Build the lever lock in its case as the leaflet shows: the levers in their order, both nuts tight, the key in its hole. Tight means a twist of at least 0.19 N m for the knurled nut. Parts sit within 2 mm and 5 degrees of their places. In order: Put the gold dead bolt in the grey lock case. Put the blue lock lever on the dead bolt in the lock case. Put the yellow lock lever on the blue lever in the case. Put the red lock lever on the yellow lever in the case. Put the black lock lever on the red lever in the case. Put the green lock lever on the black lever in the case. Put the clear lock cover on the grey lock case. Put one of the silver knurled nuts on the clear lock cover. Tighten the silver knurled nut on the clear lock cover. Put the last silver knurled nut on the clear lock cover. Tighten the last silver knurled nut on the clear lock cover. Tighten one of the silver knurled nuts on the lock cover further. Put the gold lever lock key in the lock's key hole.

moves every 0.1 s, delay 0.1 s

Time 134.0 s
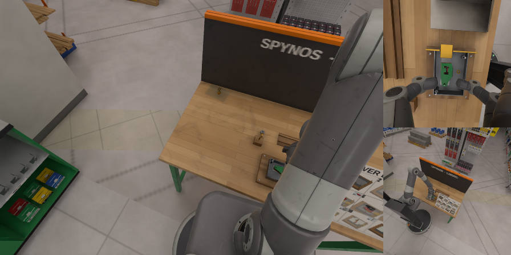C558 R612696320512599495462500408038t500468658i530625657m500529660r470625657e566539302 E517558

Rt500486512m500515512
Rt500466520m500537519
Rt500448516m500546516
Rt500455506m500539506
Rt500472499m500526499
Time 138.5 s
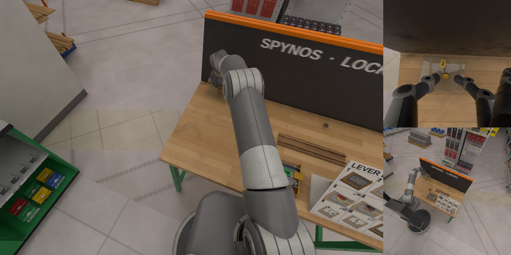C558 R546703453516593532592498460031t500472675i530623658m500526678r470623659e537594342 E517558

hold
R500502500
R500505500
R500511500500501500500
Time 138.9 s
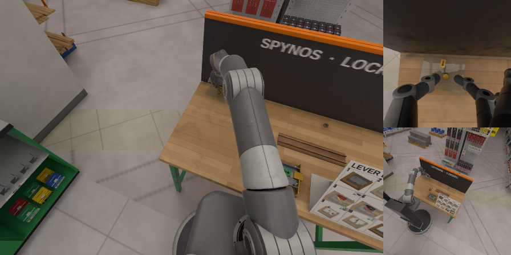C558 R546704453516593532592498460031t500472675i530625657m500526678r470623659e537595342 E517558

R500515500
R499516500
R499515500
R500513499
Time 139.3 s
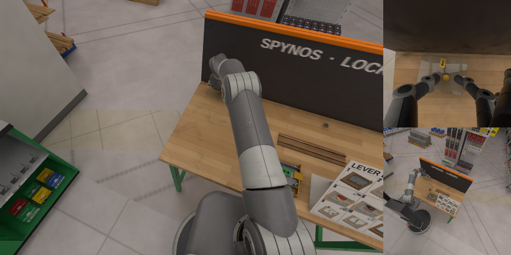C558 R546710453517593532591498459031t500472675i530625657m500526678r470623659e537600343 E517558

R500509500500501500500
R500505500
R500503500
hold
